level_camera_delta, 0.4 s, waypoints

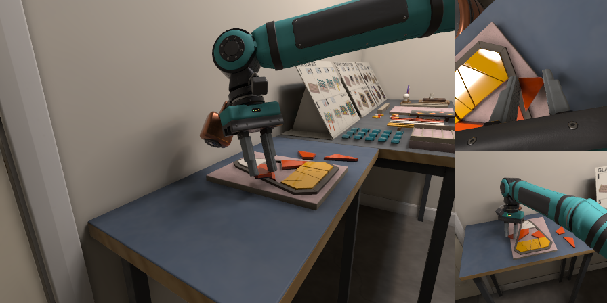R 59 173 463, 17 92 -36, -91 0 -42, 30. Camera 229, -1 29 96, 100 4 0

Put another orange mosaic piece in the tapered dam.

R542500551501584500491
